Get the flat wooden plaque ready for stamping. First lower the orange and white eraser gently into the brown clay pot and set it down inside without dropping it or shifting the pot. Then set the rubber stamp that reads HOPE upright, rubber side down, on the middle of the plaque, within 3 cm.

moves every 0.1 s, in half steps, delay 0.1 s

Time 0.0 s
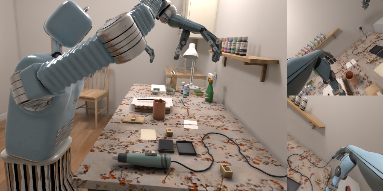C515 R547511442500600500600500492108t516523626i525655627m507655627r489656622l472656603e488498379 L495526559500600499400500507108t516477626i525345627m507345627r489344622l472344603e420542572

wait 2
R500502500504502501500
R500504500508504501500
R500508500514508503500
R500512500519512506500e499504491 L498498499
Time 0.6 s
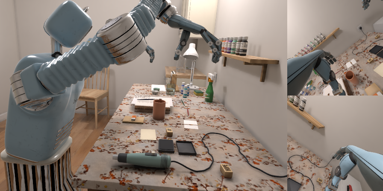C515 R547512442499600504600501490108t516523626i525655627m507655627r489656622l472656603e488499379 L495526559500600499400500507108t516477626i525345627m507345627r489344622l472344603e420542572

R500516500525516508500e497504486
R500518500530518510500e498506484
R500520500534522512500e498506484
R500522500540528514500e497506481
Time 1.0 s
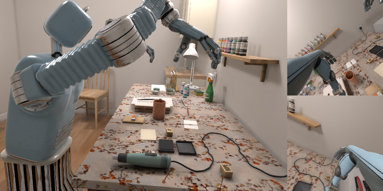C515 R547516444494596528596513477108t516523626i525655627m507655627r489656622l472656603e488500375 L495526559500600499400500507108t516477626i525345627m507345627r489344622l472344603e420542572

R500524500543532517500e499514480
R500526500546536520500e497512480
R499526497549540522500e497516475
R497526497552544525500e494514472
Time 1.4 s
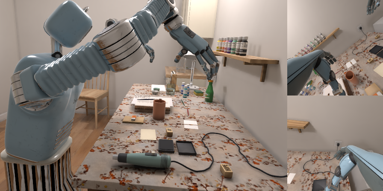C515 R547521445493579561584538461108t516523626i525655627m507655627r489656622l472656603e487503371 L495526559500600499400500507108t516477626i525345627m507345627r489344622l472344603e420542572

R496526494555548531500e495514474
R497528492555554535500e495516474
R496528490553558539500e493516474
R494528489555562541500e490516470
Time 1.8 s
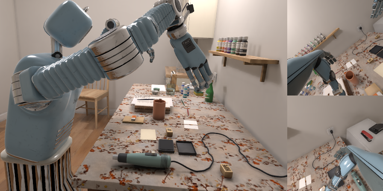C515 R547526445508547588552574456108t516523626i525655627m507655627r489656622l472656603e486507365 L495526559500600499400500507108t516477626i525345627m507345627r489344622l472344603e420542572

R493528486555564546500e490516470
R491528486553566551500e489518470
R488528482551570555500e490518472
R488530482550572559500e490520472
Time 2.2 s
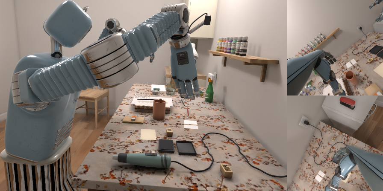C515 R547531442543519588500598479108t516523626i525655627m507655627r489656622l472656603e484511358 L495526559500600499400500507108t516477626i525345627m507345627r489344622l472344603e420542572

R483526483546572562500e487516473
R481524484545570565500e486514475
R481522484544570567500
R479520483541568570500
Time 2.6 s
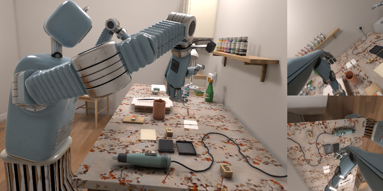C515 R545536438573520565458589520108t516523626i525655627m507655627r489656622l472656603e481514353 L495526559500600499400500507108t516477626i525345627m507345627r489344622l472344603e420542572

R478516485538566571500
R479512487536564572500
R478508489533560574500
R478504489534556572500
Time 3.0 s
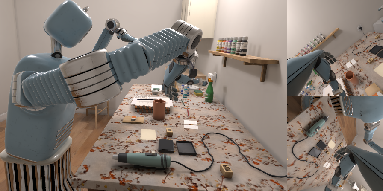C515 R540541433578554532443541571108t516523626i525655627m507655627r489656622l472656603e477517346 L495526559500600499400500507108t516477626i525345627m507345627r489344622l472344603e420542572

R482500491532552571500
R484498491529548568500
R488496493526544564500
R488492493525540562500e485514483
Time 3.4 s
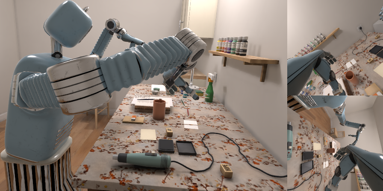C515 R536542431556580522462501592108t516523626i525655627m507655627r489656622l472656603e473519343 L495526559500600499400500507108t516477626i525345627m507345627r489344622l472344603e420542572

R492490493522536558500
R494490493520532551500
R496490494520528547500
R496492494518524542500
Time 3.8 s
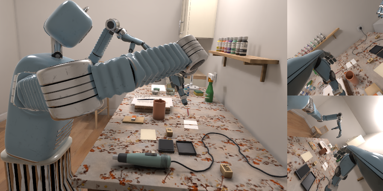C515 R532540430521594527496473596108t516523626i525655627m507655627r489656622l472656603e470521339 L495526559500600499400500507108t516477626i525345627m507345627r489344622l472344603e420542572

R500492494514520534500
R500492496510514528500
R500494496509510521500
R499496497506508513500e499508497
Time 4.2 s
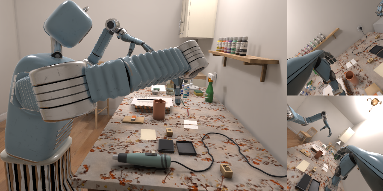C515 R532539429504594534515466593108t516523626i525655627m507655627r489656622l472656603e468521337 L495526559500600499400500507108t516477626i525345627m507345627r489344622l472344603e420542572

R499498497501504507500
R498498499501500503500
hold
hold
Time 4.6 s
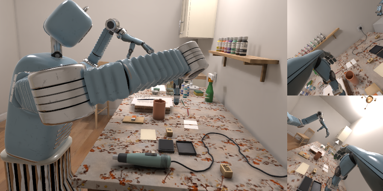C515 R532538429501594535518465592108t516523626i525655627m507655627r489656622l472656603e468522337 L495526559500600499400500507108t516477626i525345627m507345627r489344622l472344603e419542572

Rm500507500r500497500l500498501
Rm499514495r500490502l497504497
R500500500m499514495r500486504l493503497
Rm499512495r499486504l494495504
Rm500508498r497486503l496488509
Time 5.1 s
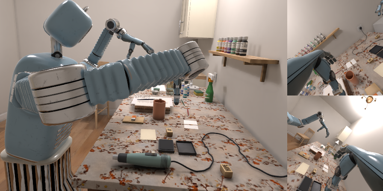C515 R532538429501594535517465592108t516523626i525655627m506670623r489644625l467658601e468522337 L495526559500600499400500507108t516477626i525345627m507345627r489344622l472344603e419542572

Rm500506499r496486502l496488509
Rm500505499r496486501l497488508
Rm500505499r498486501l498487507
Rm500505499r500486500l498487506
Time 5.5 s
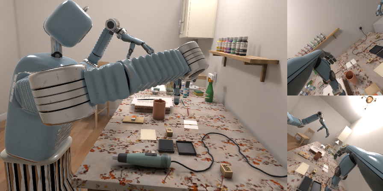C515 R532538429501594535517465592108t516523626i525655627m506678621r484626628l462641613e468522337 L495526559500600499400500507108t516477626i525345627m507345627r489344622l472344603e419542572

Rm500505499r501487499l499487506
Rm500505498r502487498l501487505
Rm500505498r502487498l503488504
Rm500503499r501494499l502494502 L499502497t500495500i500506500m500506500r500506500l500503503
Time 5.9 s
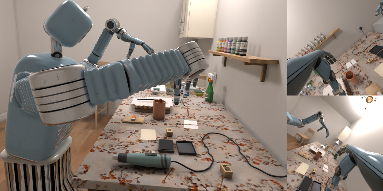C515 R532538429501594535517465592108t516523626i525655627m506684620r485610627l461626620e468522337 L495526559500600499400500507108t516477626i525345627m507345627r489344622l472344603e419542572

Rm500502499r501494499l502495501 L498516495t500491502i500512500m500512500r500512500l500509503
Rm500502499r500494498l503495501 L496536494t500490501i500512500m500512500r500512500
R500498500l503495501 L495566491t500490500i500512500m500512500r500512500l500512500
Rr501494498l502494501 L493592484t500488500i500512500m500512500r500512500l500511499
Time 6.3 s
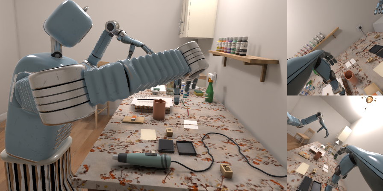C515 R532538429501594535517465592108t516522626i525655627m506688618r486600625l464617622e468522337 L495530558500600499400500507097t516469628i525356627m506356627r489355622l472353607e418545572

Rm500502500r501495498l502494501 L492606482i500512500m500512500r500512500l500511499
Rr501495498l502494501 L490612481i500512500m500512500r500512500l500511499
Rm500502499r501495498l503495500 L490616481500500500500t500495499i500512500m500512500r500512500l500511500
Rm500503498r501495498l503495500 L491618479t500493500i500505500m500505500r500505500l500505500
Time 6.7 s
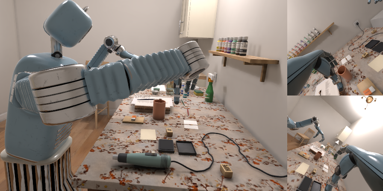C515 R532538429501594535517465592108t516523626i525655627m506691617r487593622l467610624e468522337 L493552554500600500400500507071t516459628i525371627m506371627r489371622l472368606e409562568

Rr500495498l502494500 L491620479t500489500i500504500m500504500r500504500l500504500
Rr500495498l502494500 L491618479t500489500m500502500
Rm500501499r500495497l502494500 L492606482t500501500i500501500m500501500
Rr501495497l502495500 L493590486t500501500i500503500m500502500
